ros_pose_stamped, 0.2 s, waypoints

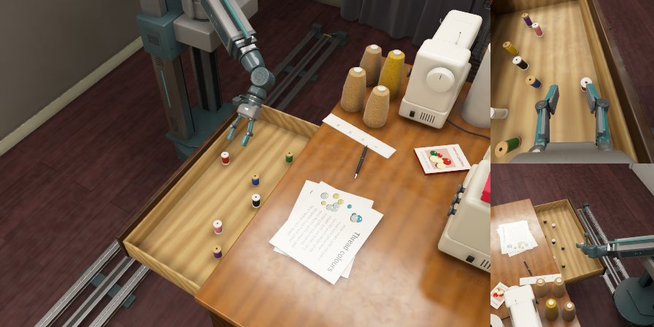R 429 -380 730, -2 -76 -65, -99 8 -7, 48. Camera 1084 -1235 1836, -39 53 -75, 84 54 -5
pose: {position: {x: 0.4286, y: -0.3803, z: 0.7296}, orientation: {x: 0.603, y: -0.678, z: 0.307, w: 0.286}}
gripper: {position: 0.0481}

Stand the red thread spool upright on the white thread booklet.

pose: {position: {x: 0.4098, y: -0.3762, z: 0.7116}, orientation: {x: 0.568, y: -0.727, z: 0.239, w: 0.303}}
